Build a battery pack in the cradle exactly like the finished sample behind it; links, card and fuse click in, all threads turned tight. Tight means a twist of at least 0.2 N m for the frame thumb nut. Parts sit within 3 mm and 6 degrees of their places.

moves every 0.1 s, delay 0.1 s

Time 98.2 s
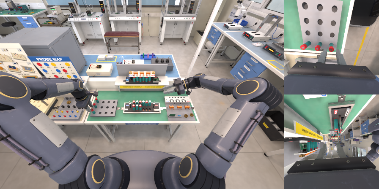C551 R533635370409542500500500400032e592568305 L406656345500600500500500400030e412547285 E500550

hold
hold
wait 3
L501499499
hold
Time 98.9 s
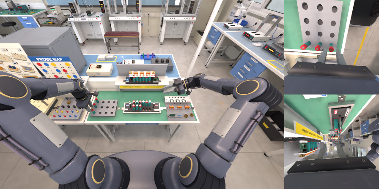C551 R533635370409542500500500400032e592568305 L407656345500600500500500400030e412546285 E500550

hold
hold
L500506500
L501512500
L501516499
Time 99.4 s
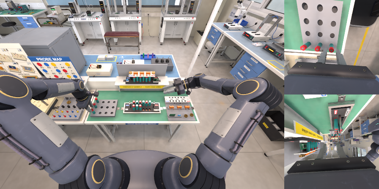C551 R533635370409542500500500400032e592568305 L407658345500600500500500400030e412547287 E500550

L501515499
L500509499
hold
L500499499501500500500
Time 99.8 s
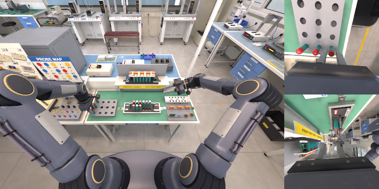C551 R533635370409542500500500400032e592568305 L407663345500600499500499400030e412549289 E500550

L500499499501500500470
hold
hold
hold
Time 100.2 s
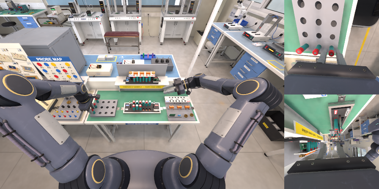C551 R533635370409542500500500400032e592568305 L407662345500600500500500400030e412549289 E500550

hold
hold
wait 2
L501493499
L501484499500500499500
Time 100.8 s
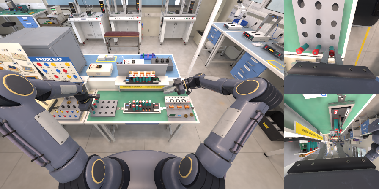C551 R533635370409542500500500400032e592568305 L407662345500600500500500400017e412548288 E500550

L502471500500500494500
L505462499500500488500
L513460498500500482500
R498499498 L523463497500500477500
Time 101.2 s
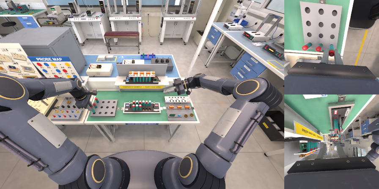C551 R533635370409542500500500400032e592568305 L409650345511599500501500400017e410545281 E500550

R488496492500500503500 L534471497500500472500
R475493485500500506500 L542477496500500468500
R462490478500500508500 L545482496500500467500
R453487474501500510500e496493496 L548482495500500466500e484511504
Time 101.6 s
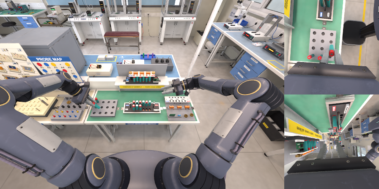C551 R527634367407537500500499400032e592566303 L423639344548587501501500400017e406546278 E500550

R450485472501500512500 L547482495500500467500
R448485470500500512500 L547481494500500467500
R449486471500500512500 L546481495500500467500
R449486471500500512500 L545480495500500467500
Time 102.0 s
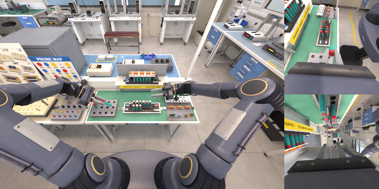C551 R506628355403522500500500400032e591565303 L442632343582557501501500400017e401551281 E500550

R449486471500500512500 L545480495500500467500
R451486471500500512500 L542480495500500468500
R459488476500500510500e495512514 L535483495500500472500
R467490480500500508500e494511514 L528486496500500478500
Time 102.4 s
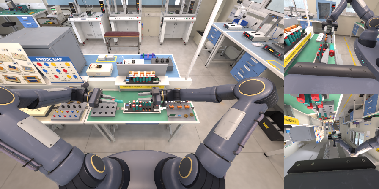C551 R486623344400506500500500400032e591569307 L460624341599516501501500400017e395559287 E500550

R481493488e495508509 L516491497500500487500
R494497495
hold
hold
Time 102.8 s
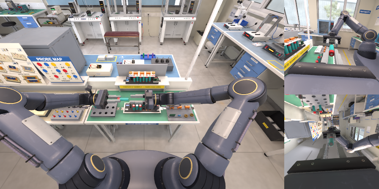C551 R479621340400501500500500400032e590571309 L465621341600500501501500400017e393562289 E500550

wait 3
R501500499
R502500499500500501500
hold
hold
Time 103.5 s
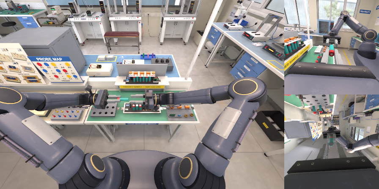C551 R479621340400500500500500400032e590571309 L465621341600500501501500400017e393562289 E500550

R500499499
hold
R498499499
R495500499
R490500499
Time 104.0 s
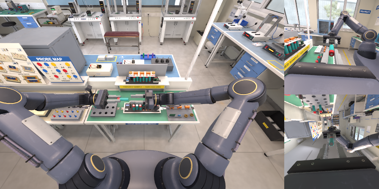C551 R479621340400500500500500400032e590571310 L465621341600500501501500400017e393562289 E500550

R486500499
R485500499
R488500499
R492500499
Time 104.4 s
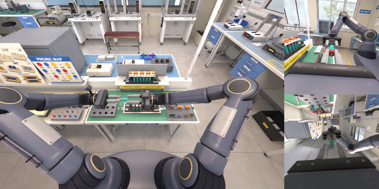C551 R473621340400500500500500400032e587574313 L465621341600500501501500400017e393562289 E500550

L501499499
hold
hold
R501499499500499500468
hold
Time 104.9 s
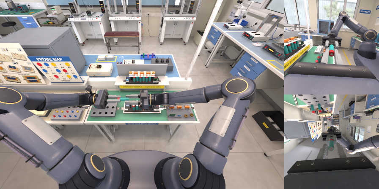C551 R472621340400500500500500400032e587574314 L465621341600500501501500400017e393562289 E500550

hold
hold
hold
hold
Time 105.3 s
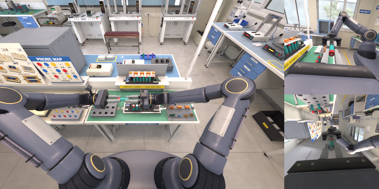C551 R472621341400500499501499400017e587574314 L465621341600500501501500400017e393562289 E500550

hold
hold
hold
hold
R500499498
hold
hold
L500499499500500500513
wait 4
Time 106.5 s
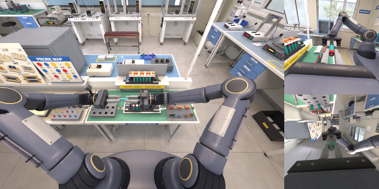C551 R472621340400500499501499400017e587574314 L465621341600500500500500400027e393562289 E500550

L501500499
hold
hold
hold
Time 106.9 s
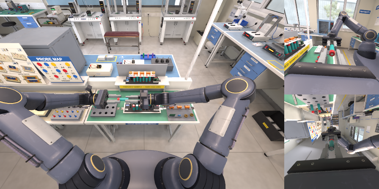C551 R472621340400500499501499400017e587574314 L465621341600500500500500400030e393563289 E500550

R509500500500501497500 L488500500500500502500
R516502502500500492500 L476502501500500504500
R518506504501500483500 L467508504500500513500
R515508506501500476500 L465514508500500522500
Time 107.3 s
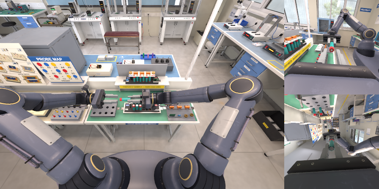C551 R477623341401512499501499400017e586567308 L457623341600508501501500400030e393561287 E500550

R514509507500500471500 L463517511500500528500
R515510508500500470500 L463519512500500530500
R516510509500500470500 L463520513500500532500
R516509509500500470500 L463519514501500532500
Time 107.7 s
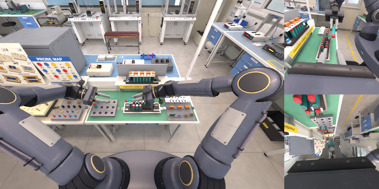C551 R483627345413550499501500400017e575551298 L442630347588547500501500400030e399555285 E500550

R517508509500500469500 L462519514501500532500
R517508509500500470500 L461518512500500531500
R518508509500500470500 L460518512500500532500
R519508508500500470500 L460517513500500532500
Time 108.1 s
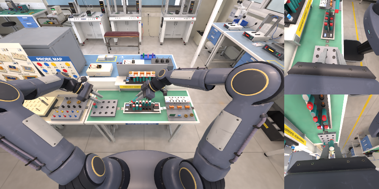C551 R490630349442581499501500400017e561543293 L425638352559581500500500400030e404551286 E500550

R518508507500500470500 L463518512500500531500
R517508506500500469500 L466520510500500531500
R515511505500500472500e459501504 L473524507501500529500
R513513504500500475500 L480528505500500525500
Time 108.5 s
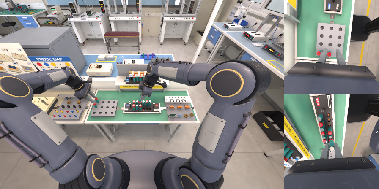C551 R497634353479598500501500400017e547542293 L411647357521598500500500400030e410550289 E500550

R510513501500500481500 L488527502500500519500e510504515
R506511500500500487500 L494523501500500514500e507504513
R503507498500500493500 L498514499500500508500
hold
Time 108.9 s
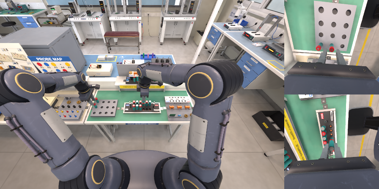C551 R499638353499600500501500400017e538543294 L407656358501600500500500400030e413551294 E500550

R501500499
hold
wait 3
L502499498
hold
